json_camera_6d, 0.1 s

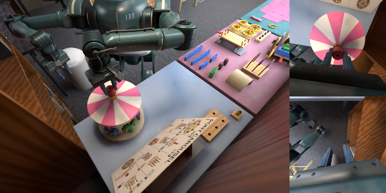R -419 -118 782, 5 55 83, -61 68 -41, 35. L -138 -28 587, 3 56 83, -80 52 -32, 31. Base. Camera 750, -3 -56 -83
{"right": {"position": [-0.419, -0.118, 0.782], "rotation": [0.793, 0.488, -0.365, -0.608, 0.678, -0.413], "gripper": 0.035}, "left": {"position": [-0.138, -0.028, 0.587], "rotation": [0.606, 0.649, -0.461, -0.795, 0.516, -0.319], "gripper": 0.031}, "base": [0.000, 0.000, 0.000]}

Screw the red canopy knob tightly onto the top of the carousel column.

{"right": {"position": [-0.419, -0.118, 0.782], "rotation": [0.793, 0.488, -0.365, -0.608, 0.678, -0.413], "gripper": 0.035}, "left": {"position": [-0.137, -0.029, 0.588], "rotation": [0.136, 0.820, -0.557, -0.990, 0.129, -0.051], "gripper": 0.000}, "base": [0.000, 0.000, 0.000]}
